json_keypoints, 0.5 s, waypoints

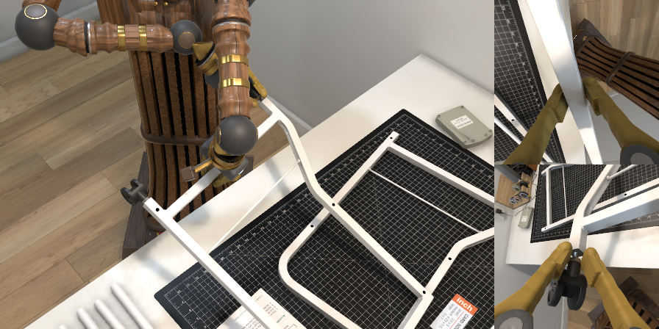R 358 241 1014, 13 75 -65, 41 -64 -66, 14. L 562 159 977, -31 -25 -92, -52 -76 39, 17. Camera 1299 252 1878, -65 -2 -76, -5 100 1
{"right": {"points": [341.7, 150.5, 1091.5, 350.8, 251.4, 1024.9, 364.5, 229.7, 1002.7]}, "left": {"points": [599.7, 189.0, 1086.7, 552.4, 144.8, 984.0, 571.8, 172.9, 969.7]}}

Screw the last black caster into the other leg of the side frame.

{"right": {"points": [341.8, 122.9, 1039.7, 360.4, 240.5, 1018.5, 351.0, 233.5, 991.8]}, "left": {"points": [598.4, 188.4, 1087.3, 554.5, 150.5, 981.7, 565.0, 166.0, 973.7]}}
